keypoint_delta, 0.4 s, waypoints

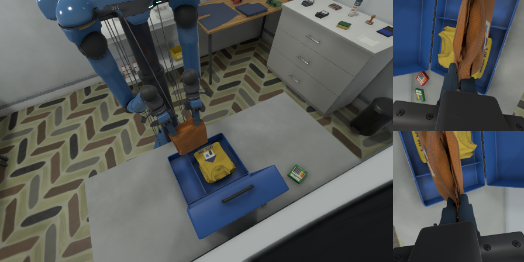R -169 731 479, 35 86 -37, 38 -50 -78, 8. L -55 731 537, 7 85 -52, -37 51 78, 8. Base. Camera 1823, -6 83 55, 100 8 0

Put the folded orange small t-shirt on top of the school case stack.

R498500500503497496499502503 L498500500503497496499502503 B537573502
